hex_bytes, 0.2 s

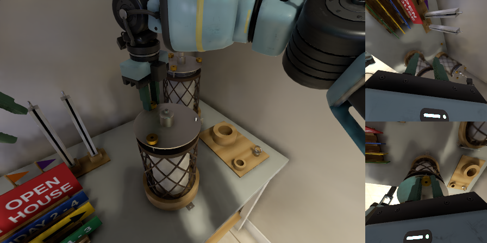R -82 268 384, 0 100 0, 51 0 86, 24. L -264 180 203, -3 87 49, 7 -49 87, 36. Base. Head -12 41. Camera 1357, 0 66 75, 100 0 0

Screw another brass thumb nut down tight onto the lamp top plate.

7F97FA8017ED806D38DF6800800800800800800AB2800800800800800
